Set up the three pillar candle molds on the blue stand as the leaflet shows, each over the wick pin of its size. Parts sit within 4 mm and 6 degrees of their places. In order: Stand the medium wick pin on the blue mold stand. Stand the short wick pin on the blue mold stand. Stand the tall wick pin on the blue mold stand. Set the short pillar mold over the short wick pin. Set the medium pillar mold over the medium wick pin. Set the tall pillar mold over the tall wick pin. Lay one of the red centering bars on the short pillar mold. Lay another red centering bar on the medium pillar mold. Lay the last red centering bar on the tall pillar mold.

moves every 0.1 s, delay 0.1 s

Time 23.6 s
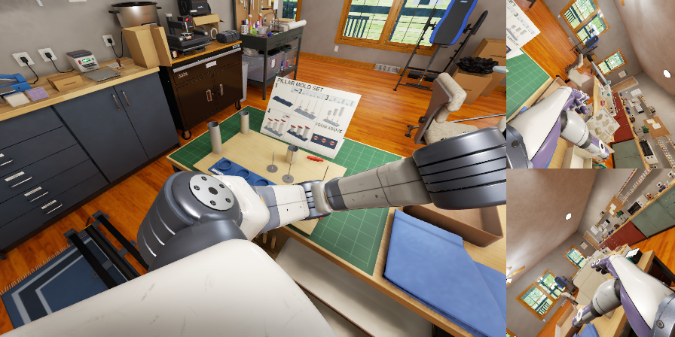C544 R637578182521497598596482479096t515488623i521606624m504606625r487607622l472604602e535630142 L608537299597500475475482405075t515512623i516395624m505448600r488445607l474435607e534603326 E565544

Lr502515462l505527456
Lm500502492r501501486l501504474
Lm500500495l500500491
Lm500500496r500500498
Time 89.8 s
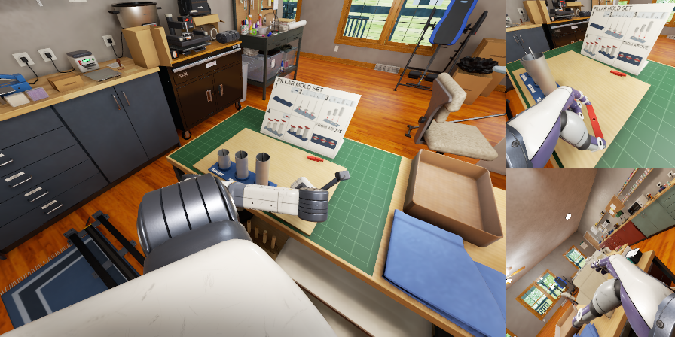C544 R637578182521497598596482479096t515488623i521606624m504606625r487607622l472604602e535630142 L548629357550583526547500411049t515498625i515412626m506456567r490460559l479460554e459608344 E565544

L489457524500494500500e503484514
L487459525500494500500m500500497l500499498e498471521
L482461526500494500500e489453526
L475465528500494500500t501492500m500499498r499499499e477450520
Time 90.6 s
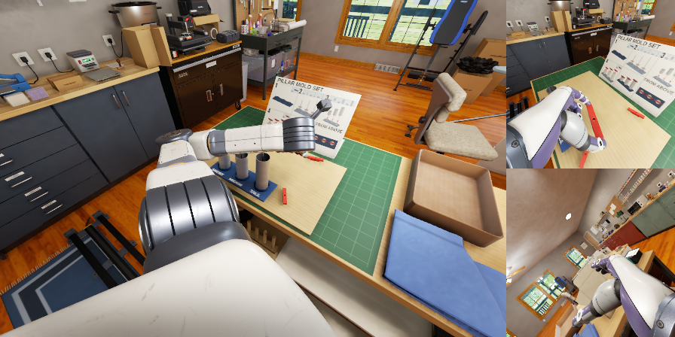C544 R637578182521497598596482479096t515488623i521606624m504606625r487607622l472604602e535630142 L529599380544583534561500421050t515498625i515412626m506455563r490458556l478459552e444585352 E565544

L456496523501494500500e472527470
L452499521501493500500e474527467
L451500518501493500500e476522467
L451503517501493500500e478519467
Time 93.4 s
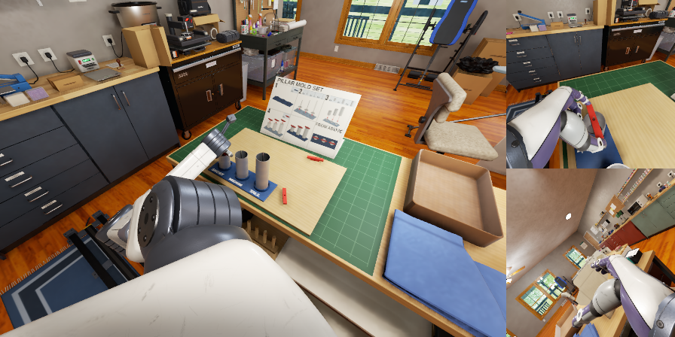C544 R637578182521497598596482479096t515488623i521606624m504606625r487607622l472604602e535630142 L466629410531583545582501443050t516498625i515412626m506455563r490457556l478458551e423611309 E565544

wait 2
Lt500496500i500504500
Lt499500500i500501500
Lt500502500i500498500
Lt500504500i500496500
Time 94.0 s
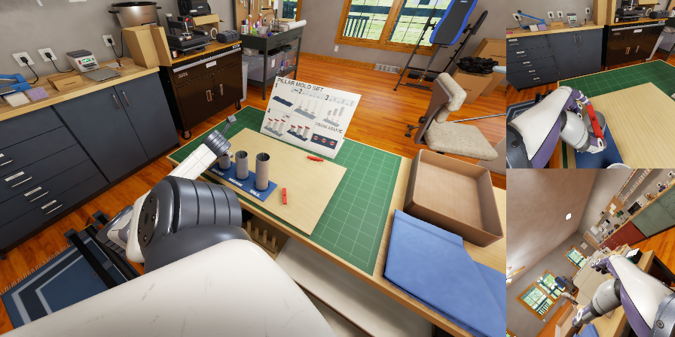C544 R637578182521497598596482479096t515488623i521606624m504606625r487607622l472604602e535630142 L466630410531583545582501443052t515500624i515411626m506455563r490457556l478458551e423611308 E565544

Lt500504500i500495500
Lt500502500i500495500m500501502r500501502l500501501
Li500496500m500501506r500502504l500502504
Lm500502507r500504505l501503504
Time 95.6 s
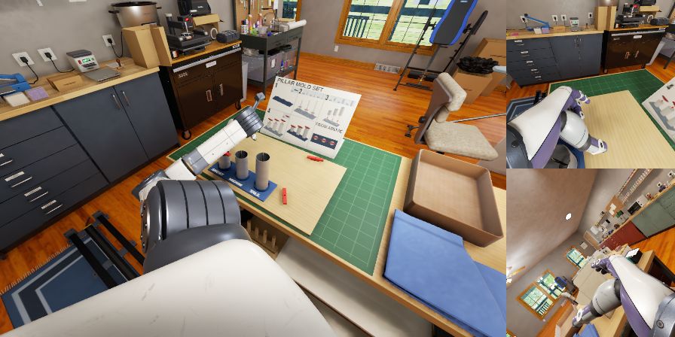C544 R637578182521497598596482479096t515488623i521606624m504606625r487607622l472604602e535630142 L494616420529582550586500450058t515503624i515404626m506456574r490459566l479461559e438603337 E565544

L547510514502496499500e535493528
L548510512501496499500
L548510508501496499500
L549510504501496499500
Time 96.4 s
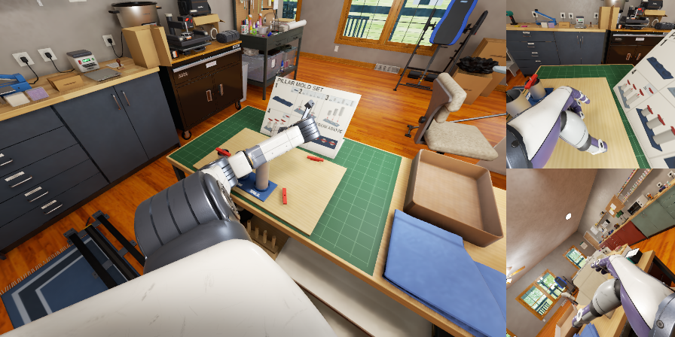C544 R637578182521497598596482479096t515488623i521606624m504606625r487607622l472604602e535630142 L537625425524579557592500461058t515503624i515404626m506456574r490459566l479461559e479606349 E565544

L549510490502497499500e547503494
L549510489502497499500e549501492
L547512489501497499500
L543515491501497499500
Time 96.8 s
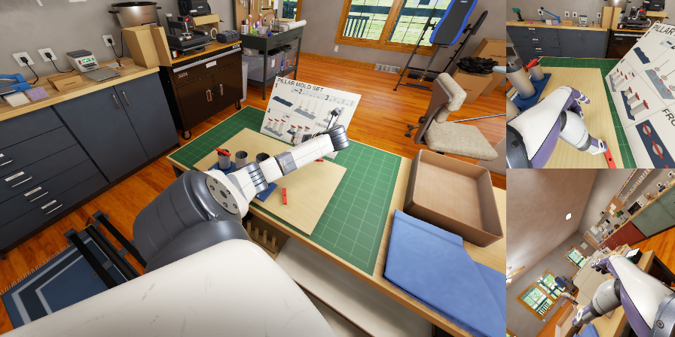C544 R637578182521497598596482479096t515488623i521606624m504606625r487607622l472604602e535630142 L558630421522577560594500465058t515503624i515404626m506456574r490459566l479461559e500607345 E565544

L535518492
L523519495
L512515497
L504507499500499499500
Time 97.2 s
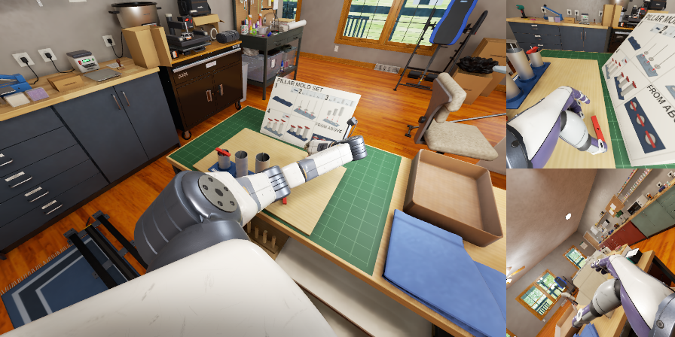C544 R637578182521497598596482479096t515488623i521606624m504606625r487607622l472604602e535630142 L569637418521577560594500467058t515503624i515404626m506456574r490459566l479461559e512606341 E565544

hold
L499500500500500500500
hold
L500500500
L500501501t500501500i500499500
L501508503
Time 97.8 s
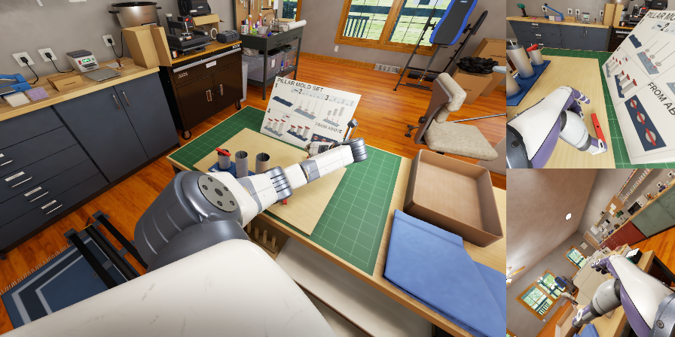C544 R637578182521497598596482479096t515488623i521606624m504606625r487607622l472604602e535630142 L569638418521577561595500468058t515503624i515404626m506456574r490459566l479461559e512606341 E565544

L502516505
L502521506
L503522506500501500500
L502519505
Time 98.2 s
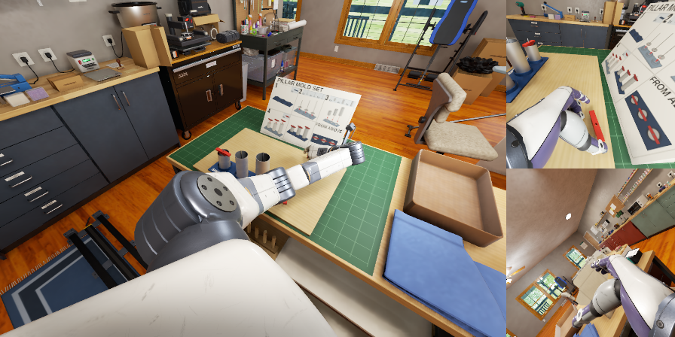C544 R637578182521497598596482479096t515488623i521606624m504606625r487607622l472604602e535630142 L570645421521577561595500468060t515504624i515403626m506456574r490459566l479461559e515606339 E565544

L501514504
L501507502
hold
hold
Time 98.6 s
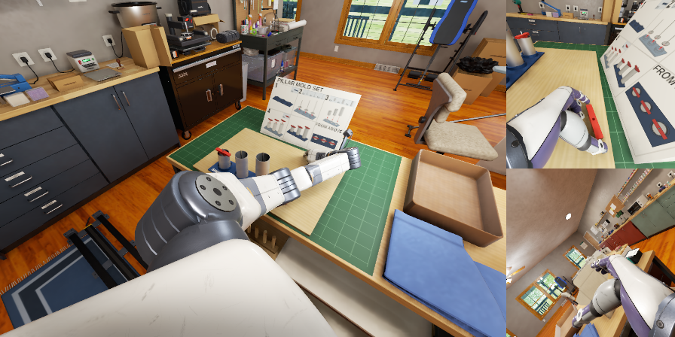C544 R637578182521497598596482479096t515488623i521606624m504606625r487607622l472604602e535630142 L571650422521577560594500467060t515504624i515403626m506456574r490459566l479461559e517605338 E565544

Lt500495500i500504500
hold
Lt500495500i500504500
Lt500495500i500504500
Lt500495500i500504500
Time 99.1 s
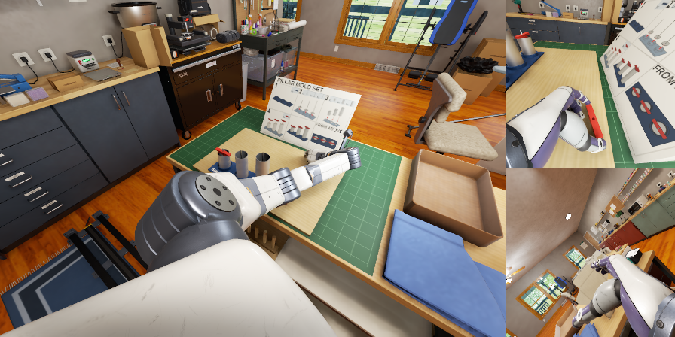C544 R637578182521497598596482479096t515488623i521606624m504606625r487607622l472604602e535630142 L571650422521577560594500467052t516499624i515407626m506456574r490459566l479461559e517605338 E565544

Lt500495500i500504500
Lt500497500i500502500
Lt500493501i500507501m500500498r500500498l500500498
L499499500t500491501i500509501m500500497r500500497
L498490500t500491500i500510500m500500497l501500497
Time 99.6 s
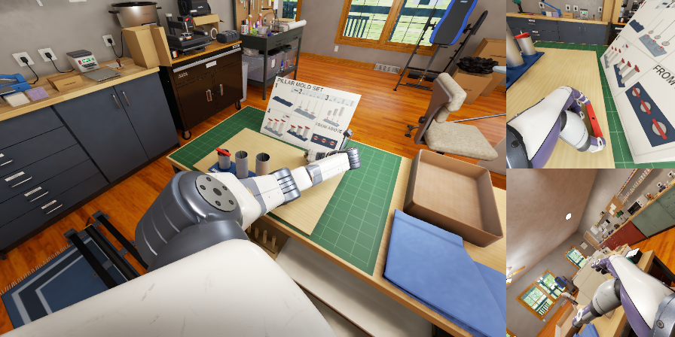C544 R637578182521497598596482479096t515488623i521606624m504606625r487607622l472604602e535630142 L571650422521577560594500467049t515496625i515409626m506456573r490459565l479461558e517606339 E565544

L495481499t500491500m500500497r500500497
L484475495500501500500m500500497r500500497l501499498
L471472491500502500500i501508501m500500497l500500498e456511512
L463472489500503500500m500500497r500500497l500500498
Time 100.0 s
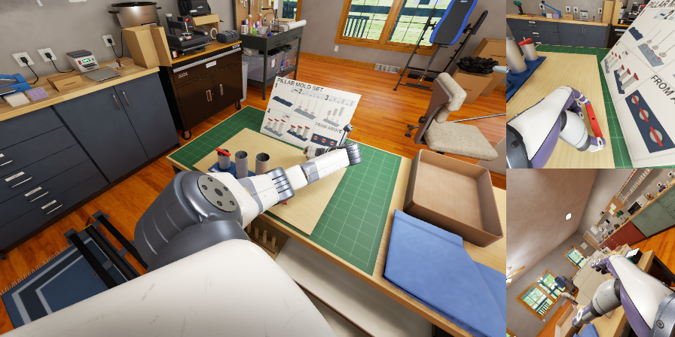C544 R637578182521497598596482479096t515488623i521606624m504606625r487607622l472604602e535630142 L567643421522577560594500466048t515496624i515410625m506456570r490460562l480461556e511607340 E565544

L460472488500504500500
L459473487500504500500m500500497r500499497l500499498
L459473487500504500500
L459473488500505500500m500500497r500499498l500499498e450493507
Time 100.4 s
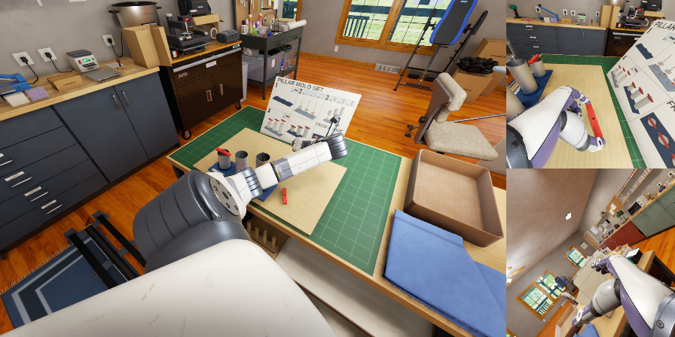C544 R637577182521497598596482479096t515488623i521606624m504606625r487607622l472604602e535630142 L549629415526576559592500461048t515496624i515409626m506456566r490459558l479460553e483610345 E565544

L459474488500505500500e450489507
L458473488500505500500t501491500m500499498r499499498l500499499
L458474488499505501500
L459474488499505501500
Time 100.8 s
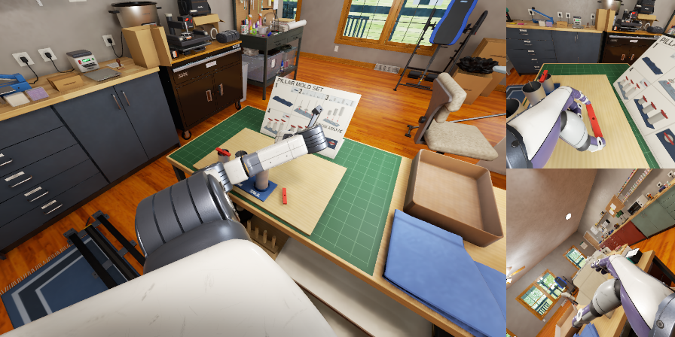C544 R637577182521497598596482479096t515488623i521606624m504606625r487607622l472604602e535630142 L531617409531576557588500453048t515496624i515409626m506456563r490458556l478459551e462605347 E565544

L459474487500504500500
L457477487500504500500e457492486
L455482487500504500500e458498478
L454490486500504500500e461507469
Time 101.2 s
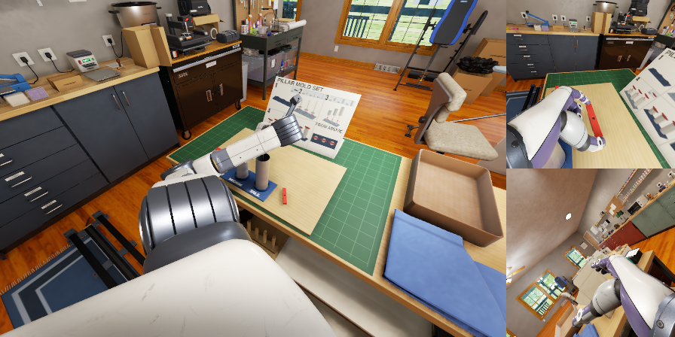C544 R637578182521497598596482479096t515488623i521606624m504606625r487607622l472604602e535630142 L512606403534577554585499447049t515496624i515409626m506455563r490458556l478459551e442603340 E565544

L453497486500504501500e464512461
L456505487500503501500e467512456
L461512488500502500500e471511455
L472516491e479508463
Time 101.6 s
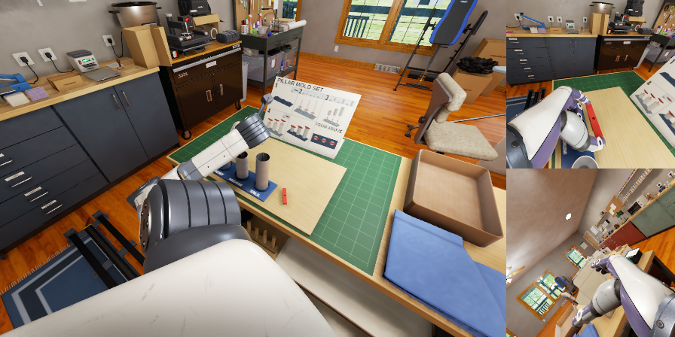C544 R637578182521497598596482479096t515488623i521606624m504606625r487607622l472604602e535630142 L495606398537577552582500442049t515496624i515409626m506455563r490458556l478459551e431607326 E565544

L485516495
L494510499
L499504500
hold
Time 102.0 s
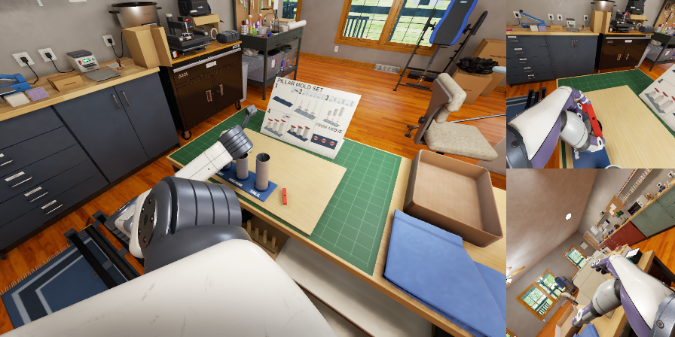C544 R637578182521497598596482479096t515488623i521606624m504606625r487607622l472604602e535630142 L486612395538577552581499442049t515496624i515409626m506455563r490458556l478459551e425610315 E565544

hold
L501501500501500501500
L502503500
L501506500
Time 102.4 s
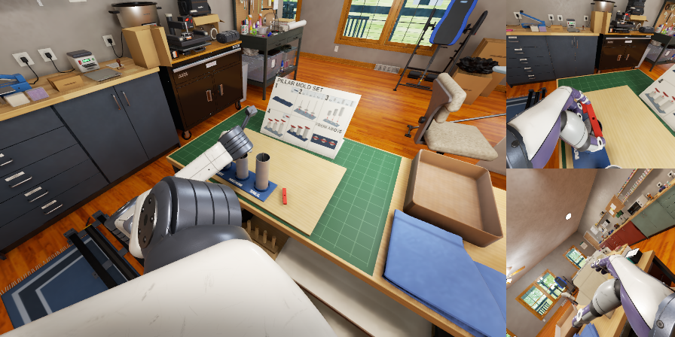C544 R637578182521497598596482479096t515488623i521606624m504606625r487607622l472604602e535630142 L487612395537577552581501442049t515496624i515409626m506455563r490458556l478459551e425610315 E565544

L500508500
L500509499
L500510499
L500510500
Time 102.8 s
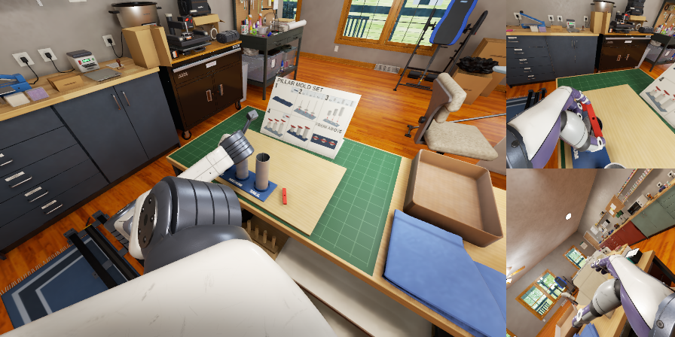C544 R637578182521497598596482479096t515488623i521606624m504606625r487607622l472604602e535630142 L487616395537577552581501442049t515496624i515409626m506455563r490458556l478459551e425611312 E565544

L500510500e497500497
L500509500
L500508500
L500505500
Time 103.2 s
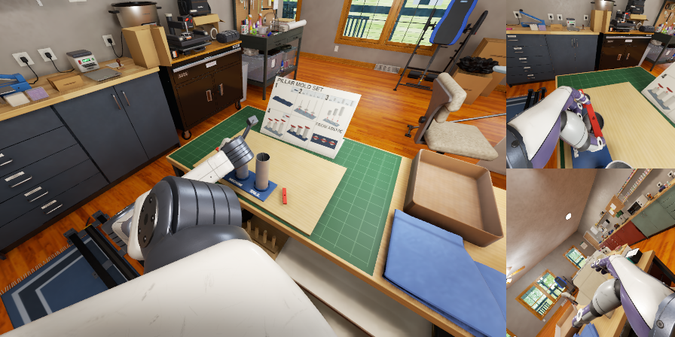C544 R637577182521497598596482479096t515488623i521606624m504606625r487607622l472604602e535630142 L487620395537577553581501442049t515496624i515409626m506455563r490458556l478459551e424611311 E565544

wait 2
Lt500496500i500505500
Lt499500500i500501500
Lt500502500i500498500
Lt500504500i500496500
Lt500504500i500495500
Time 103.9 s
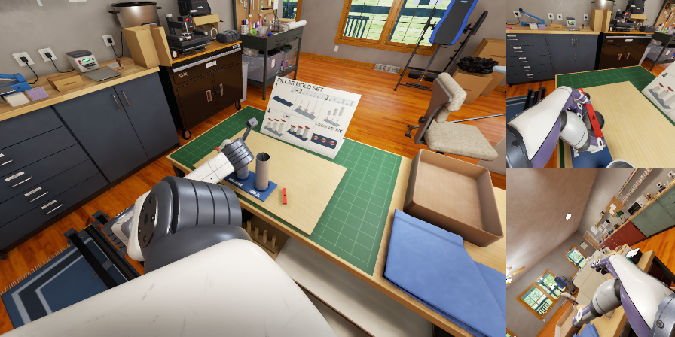C544 R637577182521497598596482479096t515488623i521606624m504606625r487607622l472604602e535630142 L487620395537577553581501442051t516498624i515407626m506455563r490458556l478459551e424611311 E565544

Lt500505500i500497500m500501502r500501502l500501502
Lm500501506r500501504
Lm500500507l500502505
L500496500m500500506r500501506
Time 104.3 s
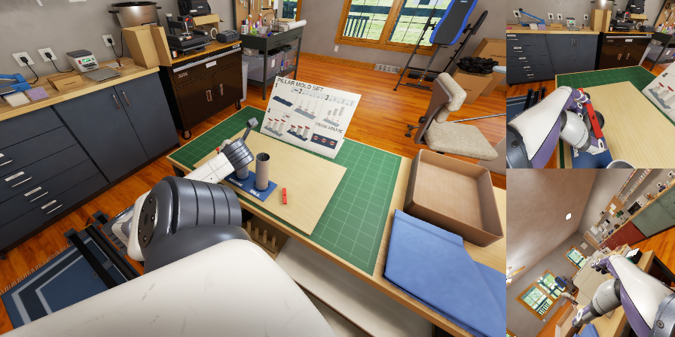C544 R637577182521497598596482479096t515488623i521606624m504606625r487607622l472604602e535630142 L487621395537577553581501442058t516503624i515404626m506456568r490459559l478460554e424611311 E565544

L500489500m500500506
L500481500r500500504l501500502
L500475500t499500500r500500502l501500502e501493512
L501473500r500500502e501492514
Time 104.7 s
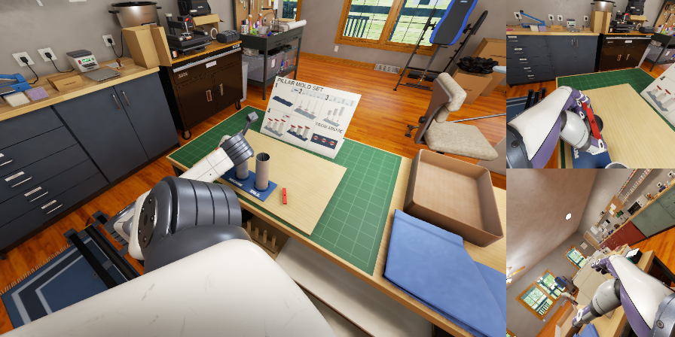C544 R637578182521497598596482479096t515488623i521606624m504606625r487607622l472604602e535630142 L487613395537577553581501442058t516503624i515404626m506456574r490460565l478461558e425610314 E565544

L500477500l500500502e502494513
L500484500
L500493500
hold
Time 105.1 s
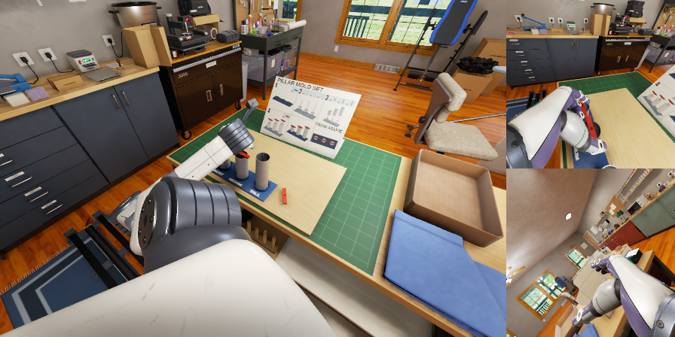C544 R637578182521497598596482479096t515488623i521606624m504606625r487607622l472604602e535630142 L487606395537577553581501442058t515503624i515404626m506456574r490460566l478461559e425608318 E565544

hold
L500500501e506507497
Le518521492
Le527530489
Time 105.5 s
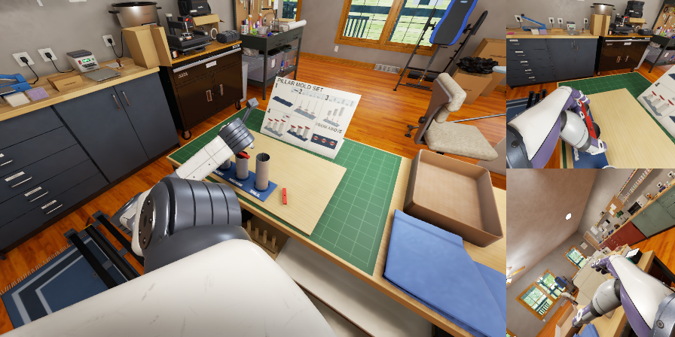C544 R637578182521497598596481479096t515488623i521606624m504606625r487607622l472604602e535631142 L487606395537577553581501442058t515503624i515404626m506456574r490460566l478461559e427610318 E565544

Le532531489
Le536530489
Le537527489
Le539524489
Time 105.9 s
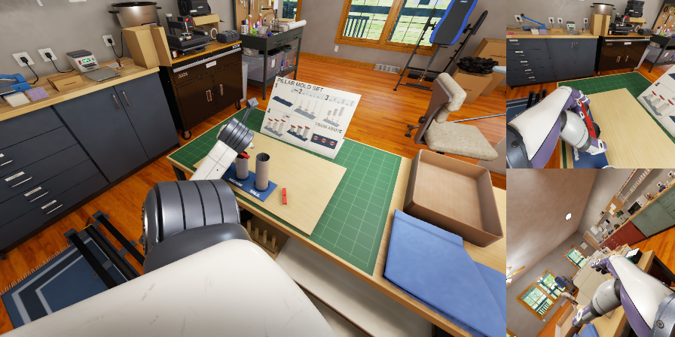C544 R637578182521497598596482479096t515488623i521606624m504606625r487607622l472604602e535630142 L487606395537577552581500442058t515503624i515404626m506456574r490460566l478461559e445625312 E565544

Le541521489
L500500500e543519490
Le545516490
Le546512491
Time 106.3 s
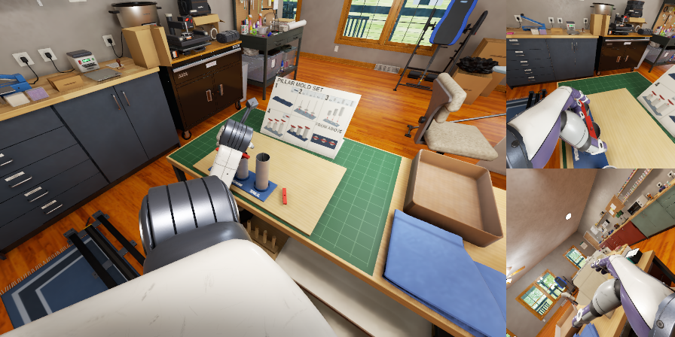C544 R637578182521497598596482479096t515488623i521606624m504606625r487607622l472604602e535630142 L487606395537577552581500442058t515503624i515404626m506456574r490460566l478461559e464633308 E565544

Le546509492
L503499499t500490500i500509500e541505495
L512496498500498500500t500487500i500511500e529501501
L522491496500497500500t500488500i500511500e520498507
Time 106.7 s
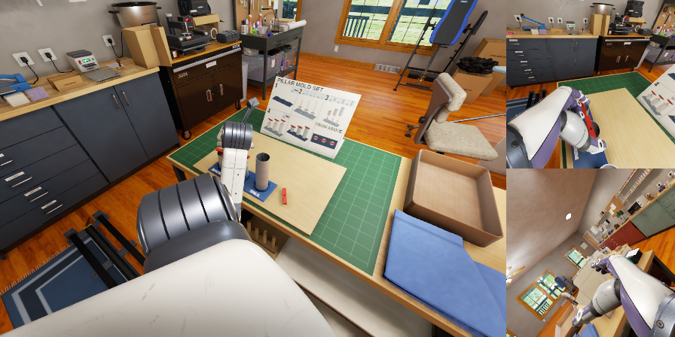C544 R637578182521497598596482479096t515488623i521606624m504606625r487607622l472604602e535630142 L488605394537577552581500442051t515498624i515409626m506456574r490460566l478461559e478636306 E565544

L532487493500495500500t500489500i500511500e523496510
L538484488500493500500t500489500i500511500e535494509
L541483481500492500500t500490500i500511500e539493507
L541483475500491500500t500491500i500512500e535493504
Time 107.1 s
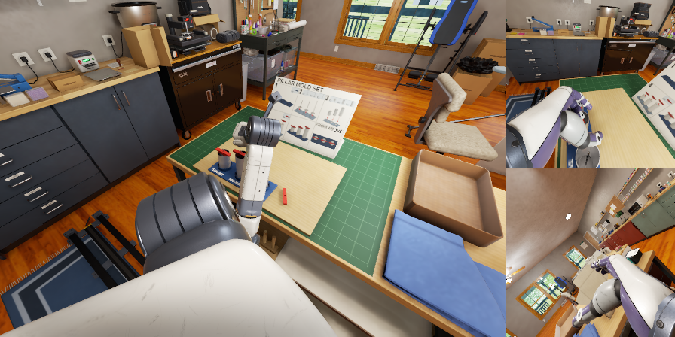C544 R637578182521497598596482479096t515488623i521606624m504606625r487607622l472604602e535630142 L504598389531577556587501451027t515482624i515425626m506456574r490460566l478461559e494633310 E565544

L538487470500490500500t500491500i500506500e530493499
L533497467500490500500t500496500i499506500e531497483
L527514467500489500500t500498500i500506499e527504461
L522530470499489500500t500499500i500502500e511508454
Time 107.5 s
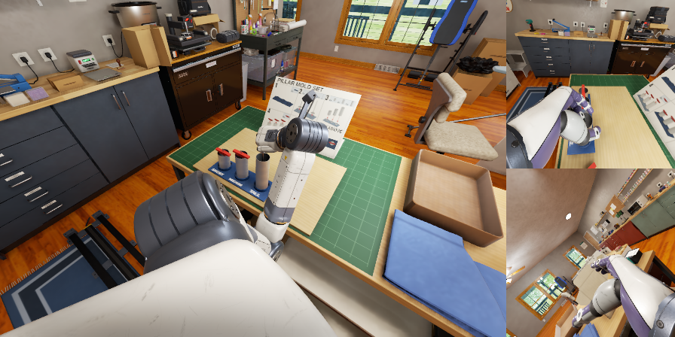C544 R637577182521497598596482479096t515488623i521606624m504606625r487607622l472604602e535630142 L519598375522576561594501466016t515475624i515433626m506456574r490460566l478461559e508632302 E565544

L515540477499489500500t500497499i500503499e489510464
L510546484500489499500t500497500i500499500e475511479
L509550489500489499500t500498500e473509486
L510549492499490500500e481506488
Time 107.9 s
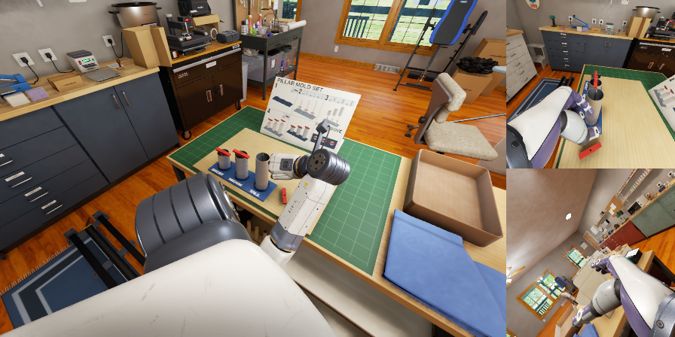C544 R637578182521497598596482479096t515488623i521606624m504606625r487607622l472604602e535630142 L524614368513576564598500480012t515473624i515435625m506456574r490460566l478461559e502636292 E565544

L511546492499492500500e487503490
L511541492500493500500e489503493
L508533494500495499500e492502496
L504522497499498499500e495501498
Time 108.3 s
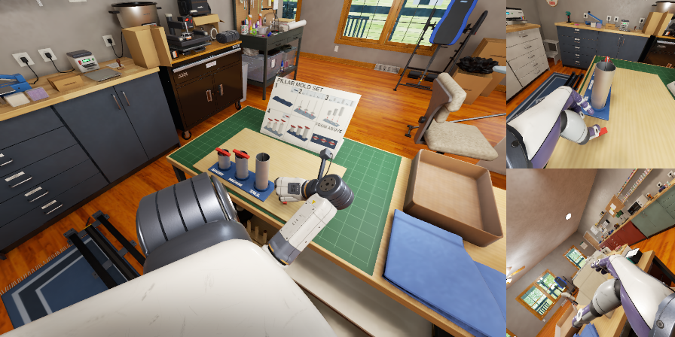C544 R637578182521497598596482479096t515488623i521606624m504606625r487607622l472604602e535630142 L528635364504576565600500493012t515473624i515434625m506456574r490460566l478461559e494638287 E565544

L501510499e498500499
hold
L501500500500500500500
hold
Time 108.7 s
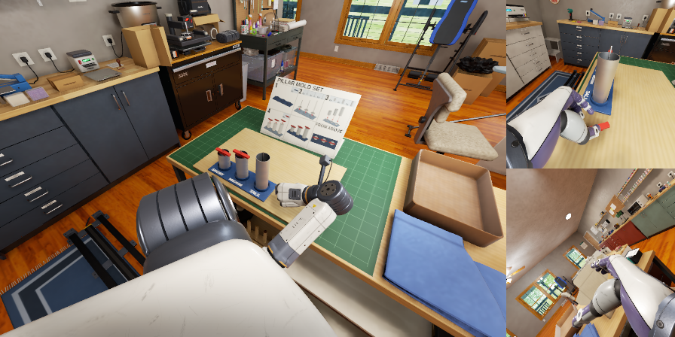C544 R637578182521497598596482479096t515488623i521606624m504606625r487607622l472604602e535630142 L529638364504576564600500494012t515473624i515434625m506456574r490460566l478461559e494638286 E565544

L500499500
L500502500
L500510502
L500518504
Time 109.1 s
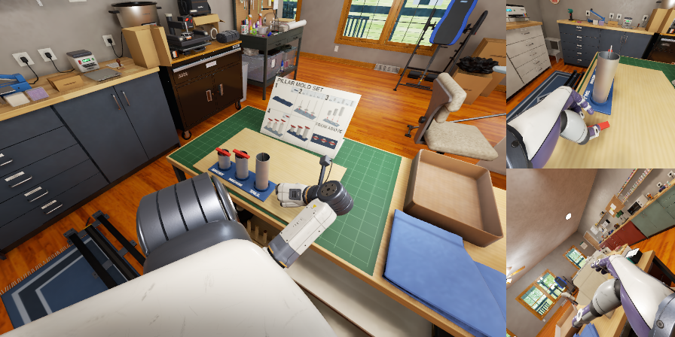C544 R637578182521497598596482479096t515488623i521606624m504606625r487607622l472604602e535630142 L529639365504576564600500494012t515473624i515434625m506456574r490460566l478461559e494638286 E565544

L500521504500501500500
L501521504
L501517504
L500512502
